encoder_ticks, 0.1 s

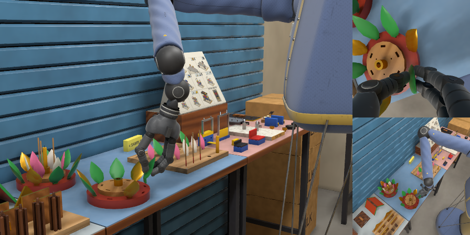R joints 98 18 -124 128 -63 -33 -16, 589 -28 71, 34 4 -94, -80 -51 -31, 1, tips 0 -12 176, 15 11 178, -15 11 178. Torso joints 812. Base. Camera 275 1370 503, 16 -97 -19, -99 -16 -1
3160,2254,635,3502,1331,1677,1867,1,0,-12,176,15,11,178,-15,11,178,812,0,0,2048

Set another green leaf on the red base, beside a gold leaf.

3164,2236,633,3481,1322,1715,1879,0,0,0,170,15,1,174,-15,1,174,809,0,0,2048
